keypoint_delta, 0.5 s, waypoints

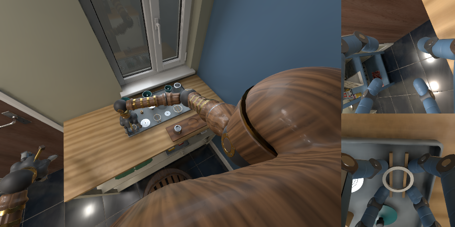R -301 836 418, 0 100 0, -96 0 27, 52, tips 0 -36 178, 36 0 178, 0 35 178, -35 0 178. L -757 704 114, -63 71 32, 67 29 68, 90, tips 0 55 179, 54 0 179, 0 -55 179, -54 0 179. Base. Head -29 57. Camera 858, 0 84 55, 100 0 0

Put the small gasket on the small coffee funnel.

R502483499494501502503501500t500500500i499500500m500499500r501500500 L500500500503501503497499497i500500500m500500500r500500500 B500500500
